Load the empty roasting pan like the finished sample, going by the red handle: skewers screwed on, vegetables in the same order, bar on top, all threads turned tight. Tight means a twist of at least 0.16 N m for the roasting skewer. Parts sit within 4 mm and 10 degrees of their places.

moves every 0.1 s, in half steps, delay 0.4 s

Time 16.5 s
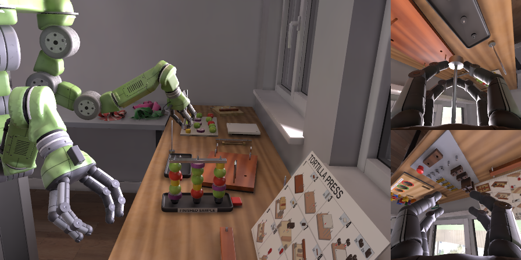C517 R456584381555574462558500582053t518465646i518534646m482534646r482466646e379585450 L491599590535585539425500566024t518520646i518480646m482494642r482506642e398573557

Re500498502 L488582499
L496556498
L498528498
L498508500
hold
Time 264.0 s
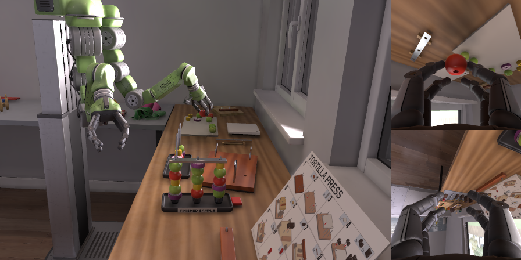C517 R436584484524572435593500536044t518470647i518530647m482530646r482470647e394586579 L512604678543584531441500581038t519527647i518473647m482483645r482518645e421590678

L470474380498532500500
L470474380498534500500
L470476382500534500500
L470474382500532500500
L468474383498532502500
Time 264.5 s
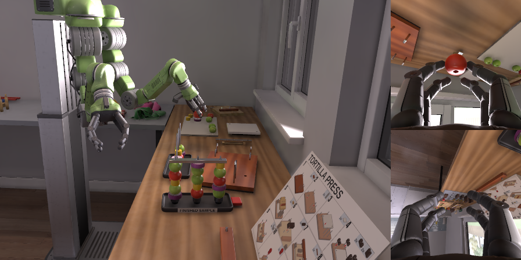C517 R436584484524572435593500536044t518470647i518530647m482530646r482470647e394586579 L504597645550585517468500595038t519527647i518473647m482483645r482518645e420588669

L468474383498532502500
L470474384498532500500
L468476383498530500500
L468480383498524500500
L468484383498518500500
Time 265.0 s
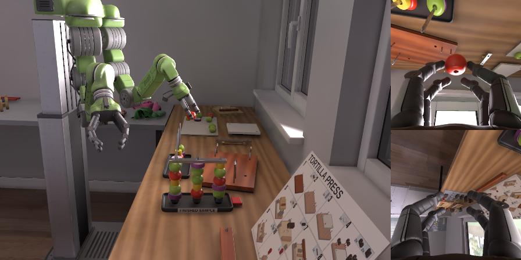C517 R436584484524572435593500536044t518470647i518530647m482530646r482470647e394586579 L496590609553585500500499600038t519527647i518473647m482483645r482518645e421583656

L470492388498510500500
L472496396
L479498420
L483498446
L492498476
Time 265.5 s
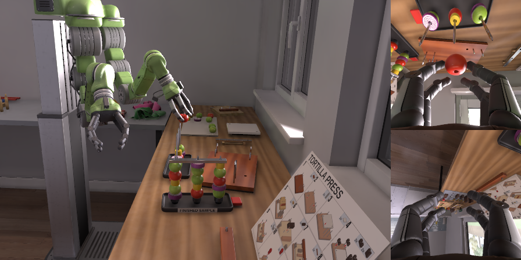C517 R436584484524572435593500536044t518470647i518530647m482530646r482470647e394586579 L489586580552585492517499599038t519527646i518473647m482483645r482518645e421574640

L496496496498502498500
L498498504
hold
hold
hold
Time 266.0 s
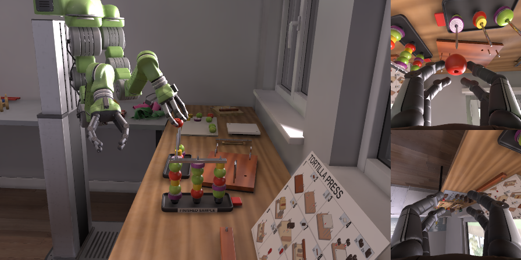C517 R436584484525572435593500536044t518470647i518530647m482530646r482470647e394586580 L485586567552585491517500599038t519527646i518473647m482483645r482518645e421569633

L496510502
L496522502
L496528502
L496528504500500502500
L496528502
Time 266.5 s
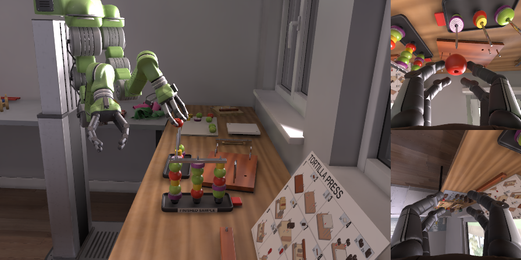C517 R436584484524572435593500536044t518470647i518530647m482530646r482470647e394586579 L485588567552585491518500598038t519527646i518473647m482483645r482518645e420570633

L496532502
L496548502
L498564502
L498578502
L498582502
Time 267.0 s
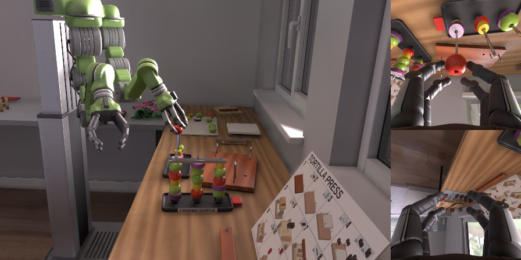C517 R436584484525572435593500536044t518470647i518530647m482530646r482470647e394586580 L485597567551585491517500598038t519527647i518473647m482483645r482518645e419573635

L496570502
L496550502
L498526502
hold
L498498502
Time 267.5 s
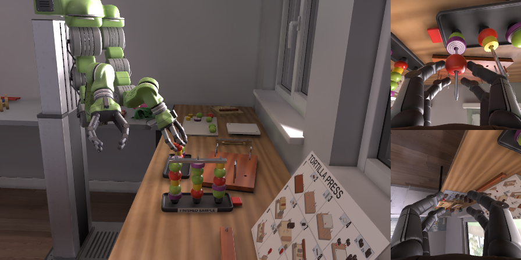C517 R436584484524572435593500536044t518470647i518530647m482530646r482470647e394586579 L485617567551585491517500598038t519527647i518473647m482483645r482518645e417579639

hold
hold
hold
L498496502
L498496504
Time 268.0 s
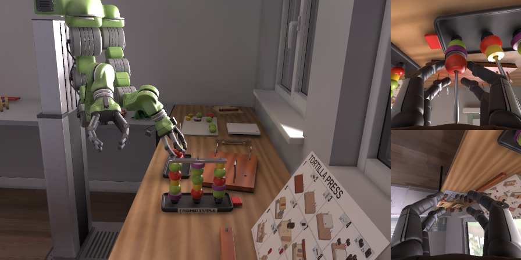C517 R436584484525572435593500536044t518470647i518530647m482530646r482470647e394586579 L485619567551585491517500598038t519527647i518473647m482483645r482518645e417579640

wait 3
Lt500497499i500505499
L498500502t500501500i500501500
Li500499500m500499500r500501500
Lt500501500i500498500m500498500r500502500
Lt500502500i500498500m500497500r500503500
L496494502t500503500i500497500m500496500r500504500
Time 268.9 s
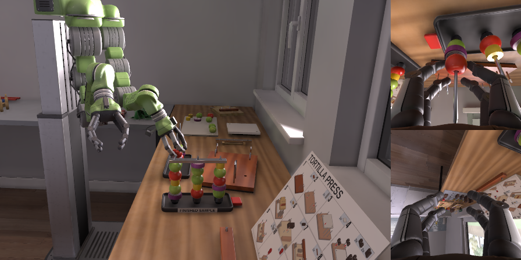C517 R436584484525572435593500536044t518470647i518530647m482530646r482470647e394586579 L485619567551585491517500598039t519528647i518473647m482483645r482518645e417580640

L490476504t500506500i500494500m500488501r500512501
L480450506t500504500i500496500m500488502r500512502
L472422512500498500500t500502500m500490502
L468402523500496500500m500494501r500505501
L475400546502488500500
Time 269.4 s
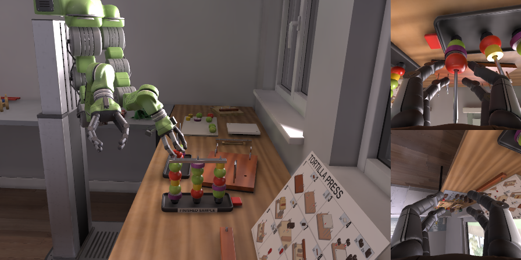C517 R436584484524572435593500536044t518470647i518530647m482530646r482470647e394586579 L484617567551585491518500598048t519532647i518468647m482477645r482524645e416580640

L487412570502480500500
L508440596502472500500
L524466614502466500500
L536484621502464500500
L540494623502462500500
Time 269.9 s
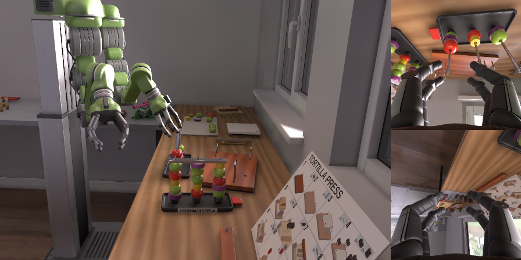C517 R436584484525572435593500536044t518470647i518530647m482530646r482470647e394586579 L478594577552585494510500599052t519534647i518466647m482467647r482533647e415578641

L540500621502462500500
L540500621502464500500
L540500623502464500500
L540500623502462500500
L540500623502462500500
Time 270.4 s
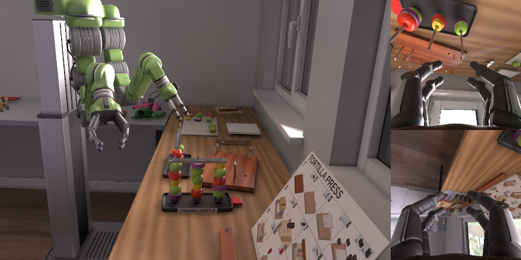C517 R436584484525572435593500536044t518470647i518530647m482530646r482470647e394586579 L487589608552585511478501598052t519534647i518466647m482466647r482533647e417581652

L540500623502462500500
L540500621502464500500
L540500621500464500500
L538498621500464500500
L538498621502464500500
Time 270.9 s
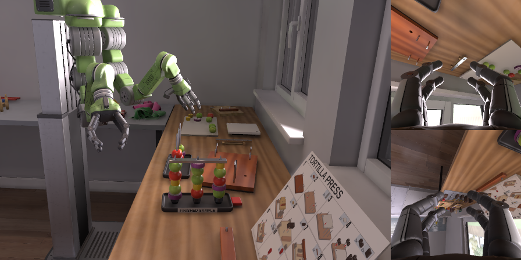C517 R436584484525572435593500536044t518470647i518530647m482530646r482470647e394586579 L498589641545585527448500585052t519534647i518466647m482466647r482533647e422582663

L538498619502464500500
L538500617502464498500
L536504617502466498500
L536512617502468500500
Re500502500 L536530613500472500500e527488540
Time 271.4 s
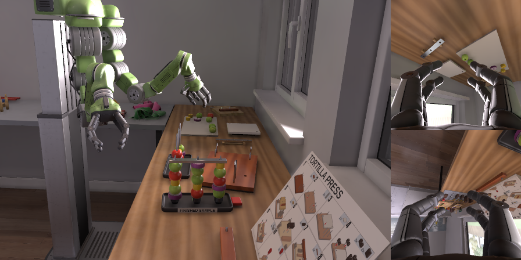C517 R436584484525572435593500536044t518470647i518530647m482530646r482470647e394586579 L509590674532585541422499563052t519534647i518466647m482466647r482533647e430580672

L536546607500478498500
L532566595502484498500
L527582584502490498500
L523590570
L519590556
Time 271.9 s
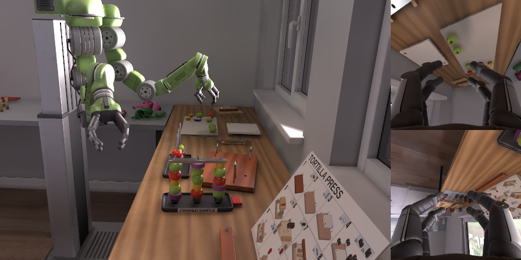C517 R436584484525572435593500536044t518470647i518530647m482530646r482470647e394587579 L519596704520585548408499539052t519534647i518466647m482466647r482533647e439578682

L513572542
L508550528
L504526512
hold
hold
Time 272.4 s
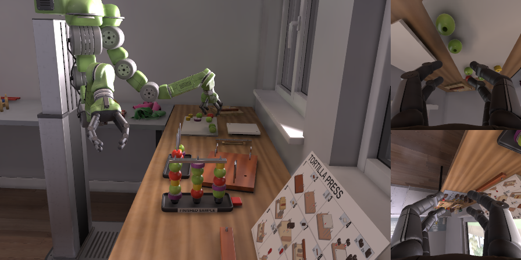C517 R436584485525572435593500536044t518470647i518530647m482530646r482470647e394587579 L525618722517585550406499534052t519534647i518466647m482466647r482533647e439582689

hold
hold
hold
hold
L498500500
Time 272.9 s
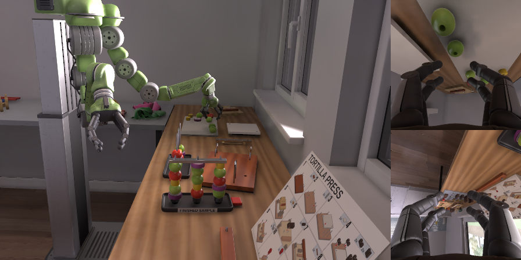C517 R436584485525572435593500536044t518470647i518530647m482530646r482470647e394587579 L526621724518585550406499535052t519534647i518466647m482466647r482533647e439583689

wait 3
Re502510494 L500512506e504510502
L504528512
L504542512498500500500
L504546508
L498544506
L498532504
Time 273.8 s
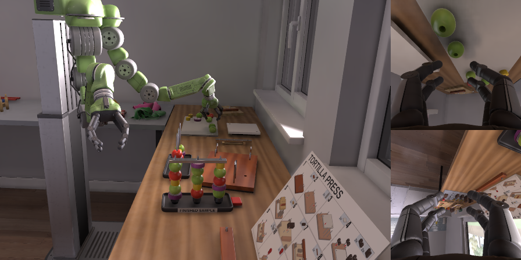C517 R436584485525572435593500536044t518470647i518530647m482530646r482470647e394588578 L526625725518585550406499535052t519534647i518466647m482466647r482533647e439584690

L498516500
hold
hold
hold
L498500502t500494500i500506500m500506500r500494500
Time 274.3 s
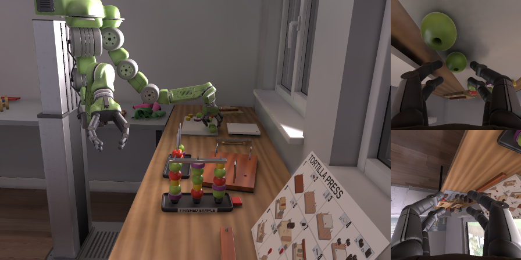C517 R436584485525572435593500536044t518470647i518530647m482530646r482470647e394588578 L527634726518585549406500535052t519534647i518466647m482466647r482533647e439585690

L498502502502500498500t500489500i500512500m500511500r500489500
Lt500497500i500502500m500502500r500498500
L498500500t500495499i500508498m500508498r500492498
Lt500495498i500509497m500508498r500492498
Lt500493498i500510497m500509498r500491498
Li500509498
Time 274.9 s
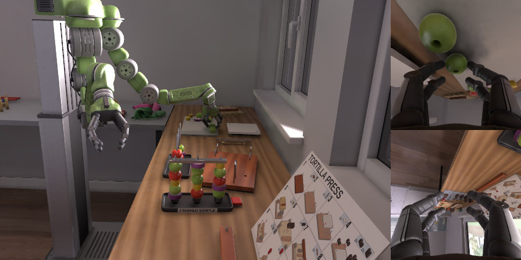C517 R436584485525572435593500536044t518470647i518530647m482530646r482470647e394588578 L527635726519585550406500535039t519527647i518472647m482473647r482526647e438585690

L498494500
L496474498t500494499
L494448492500502500500m500501500
L489426470500508500500
L483412446500516500500
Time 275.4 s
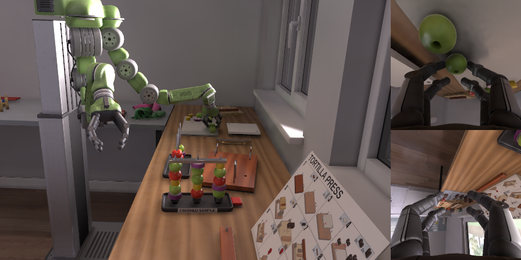C517 R436584485524572435593500536044t518470647i518530647m482530646r482470647e394588578 L527635726519585550406500535036t519526646i518474646m482482645r482518644e438585690

L473422418500524500500
L466440399500528502500
L464458387500532502500
L464470385500534502500
L464476383500534502500
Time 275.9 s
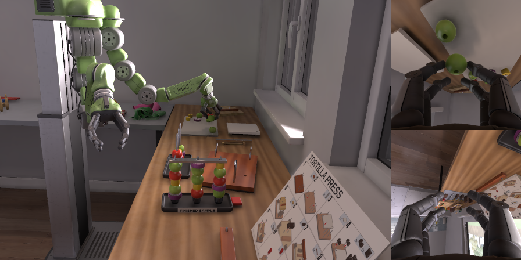C517 R436584485524572435593500536044t518470647i518530647m482530646r482470647e394588578 L524616715525584547411501545036t519526646i518474646m482483645r482518644e434586686

L464474383500534500500
L462474381498534500500
L462474381498534502500
L462474381500536502500
L462474381500536500500
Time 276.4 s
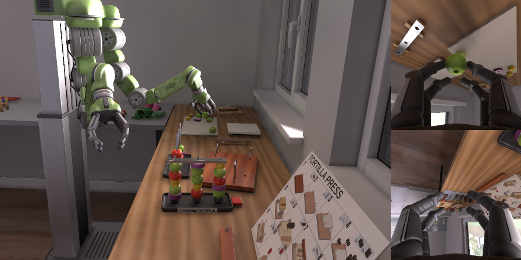C517 R436584484524572435593500536044t518470647i518530647m482530646r482470647e394588578 L515607683538584538429500570036t519526646i518474646m482483645r482518644e424589678

L462474383498534500500
L464474383498534502500
L464472383500536502500
L462472383500536500500
L460474383498536500500
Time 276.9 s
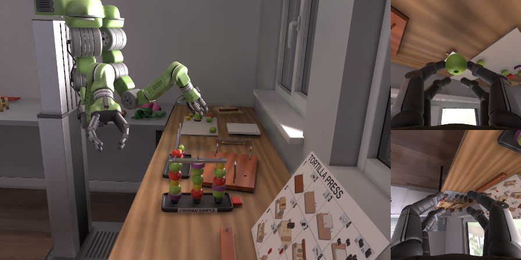C517 R436584484524572435593500536044t518470647i518530647m482530646r482470647e395588578 L505600651548584524455500589036t519526646i518474646m482483645r482518644e419588670

L462474383498534500500
L462472383498534500500
L462472385498536500500
L464474391498534500500
L466476399500530500500
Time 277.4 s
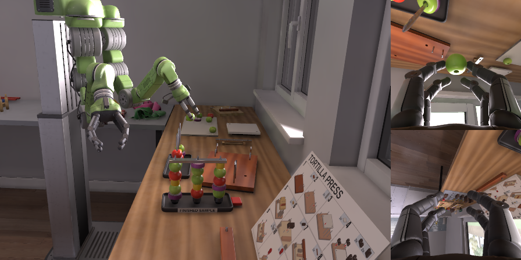C517 R436584484524572435593500536044t518470647i518530647m482530646r482470647e394588578 L496593618553584508486499599036t519526646i518474646m482483645r482518644e419584659

L473480420500524500500
L479486446498518500500
L490492474
L496496494
hold
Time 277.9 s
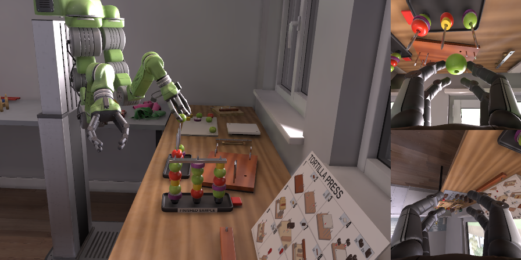C517 R436584484524572435593500536044t518470647i518530647m482530646r482470647e394588579 L487587589553585494514499599036t519526646i518474646m482483645r482518644e419578646

hold
hold
hold
hold
L498498504
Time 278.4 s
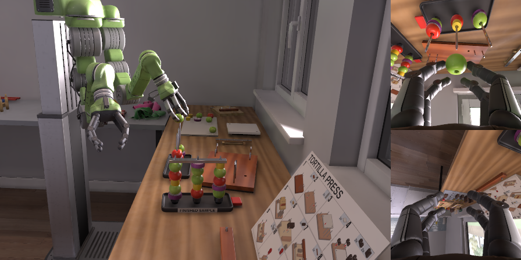C517 R436584484525572435593500536044t518470647i518530647m482530646r482470647e394588579 L486586586553585491518500598036t519526646i518474646m482483645r482518644e419577645

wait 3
L498510502500502502500
L498522502
L498526502
L498526502
L498528502
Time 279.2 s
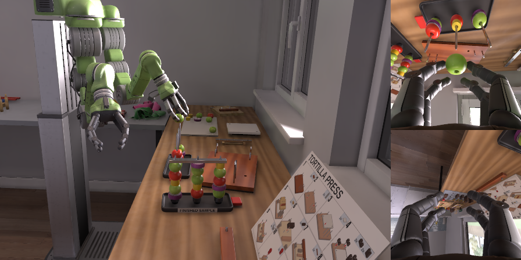C517 R436584484525572435593500536044t518470647i518530647m482530646r482470647e394588579 L486587586553585491518500598036t519526646i518474646m482483645r482518644e419578645

L498532502
L498548502
L496564502
L496576502
L498576502
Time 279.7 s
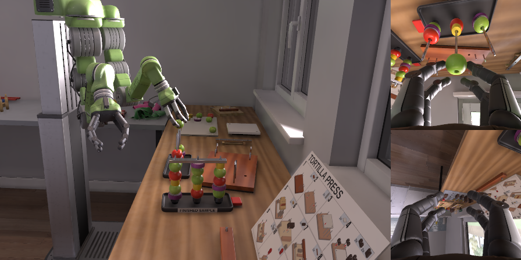C517 R436584484525572435593500536044t518470647i518530647m482530646r482470647e394588579 L486594586552585490518500598036t519526646i518474646m482483645r482518644e417581648

L498564502
L498546502
L496524502
hold
hold
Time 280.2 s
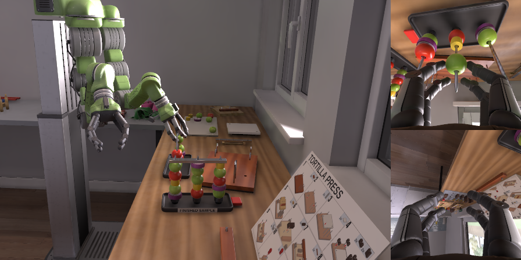C517 R436584484525572435593500536044t518470647i518530647m482530646r482470647e394588579 L486614586552585491518500598036t519526646i518474646m482483645r482518644e414587653

L498498502
Lt500495499i500506499
L498500502t500498500i500502500
Lt500501500i500499500m500499500r500501500
L498500502t500502500m500498500r500502500
Lt500502500i500498500m500497500r500503500
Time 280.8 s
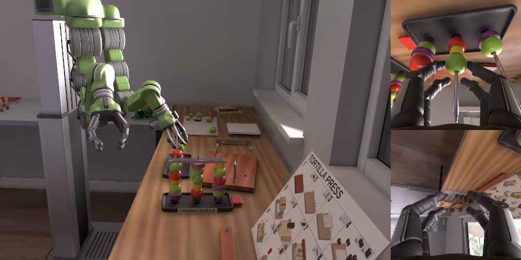C517 R436584484525572435593500536044t518470647i518530647m482530646r482470647e394588579 L485618586552585490518500598036t519526646i518474646m482483645r482518644e413588654

Lt500502500i500498500m500497500r500503500
L494498504t500505500i500495500m500492501r500508501
L476498506t500506500i500494500m500488502r500512502
L452498513t500504500i500496500m500489502r500511502
L428494527m500492501
L417494547500496500500i500499500r500504500
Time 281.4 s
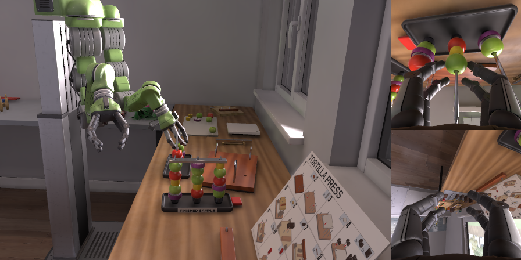C517 R436584484525572435593500536044t518470647i518530647m482530646r482470647e394588579 L485618586552585490518500598042t519529647i518471647m482479645r482521644e413588654

L435496569500492500500r500502500
L467498589500488500500
L506500604500486500500
L536500611502484502500
L552500611502484502500
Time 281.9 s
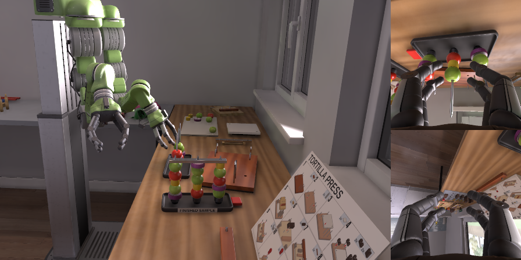C517 R436584484525572435593500536044t518470647i518530647m482530646r482470647e394588579 L470617593552585491517500599052t519534647i518467647m482467647r482533646e403593664

L556500611502484500500
L556500611502484498500
L556498611500484498500
L556498611500484498500
L556500611502482500500
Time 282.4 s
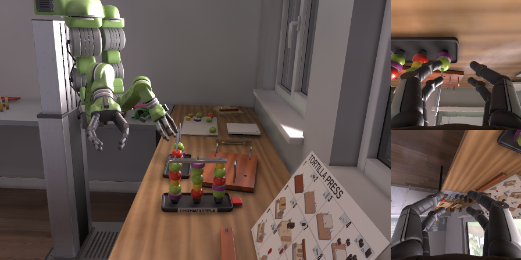C517 R436584484525572435593500536044t518470647i518530647m482530646r482470647e395588578 L476617621552585497504501600052t519534647i518466647m482466647r482533646e399596678

L554500611502482500500
L556500611502484498500
L556500611502484498500
L556498611502484500500
L556498611502484500500
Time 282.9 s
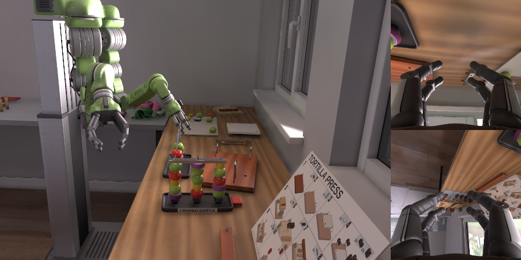C517 R436584484525572435593500536044t518470647i518530647m482530646r482470647e395588578 L491617650552586505489501599052t519534647i518466647m482466647r482533646e399596683

L556500611502484498500
L558500609502484498500
L560502605502484498500
L564508597500486500500
L563514585500490500500
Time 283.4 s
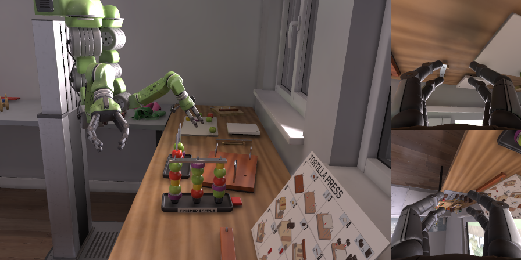C517 R436584484525572435593500536044t518470647i518530647m482530646r482470647e395588578 L506618680550586512476500597052t519534647i518466647m482466647r482533646e406596685

L555514559502494498500
L541514535502496498500
L522506516
hold
hold
